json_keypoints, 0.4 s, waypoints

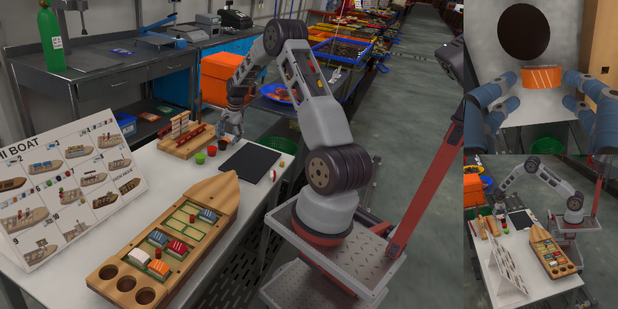R 83 -612 843, 2 -8 -100, 28 -96 8, 57, tips 18 -37 147, 18 36 146, -18 37 146, -18 -37 147. Base. Camera 956 265 1507, -62 -59 -52, -73 68 10
{"arm": {"points": [81.0, -601.8, 963.0, 72.4, -574.6, 840.2, 93.7, -648.4, 846.6], "thumb": [18.4, -36.9, 146.7], "index": [18.4, 36.2, 146.3], "middle": [-18.4, 36.8, 146.4], "ring": [-18.4, -36.8, 146.5]}, "base": [0.0, 0.0, 0.000]}

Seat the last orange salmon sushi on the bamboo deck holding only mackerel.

{"arm": {"points": [79.9, -602.3, 963.0, 74.1, -579.4, 840.7, 92.0, -643.6, 846.1], "thumb": [18.4, -31.9, 146.7], "index": [18.4, 31.2, 146.3], "middle": [-18.4, 31.8, 146.4], "ring": [-18.4, -31.8, 146.5]}, "base": [0.0, -0.1, 0.000]}
